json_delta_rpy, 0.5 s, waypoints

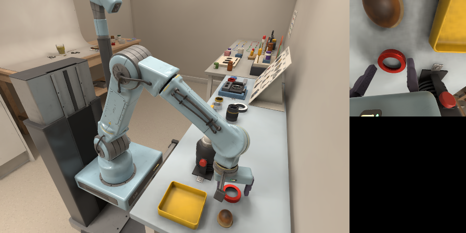R 531 -35 26, 0 -1 -100, -96 -30 1, 72. Camera 567 -452 538, -36 77 -53, 90 43 0

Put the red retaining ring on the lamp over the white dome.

{"arm": {"position": {"x": 3.8, "y": 1.6, "z": -11.1}, "rotation": {"roll": -0.1, "pitch": -0.1, "yaw": 0.1}}}
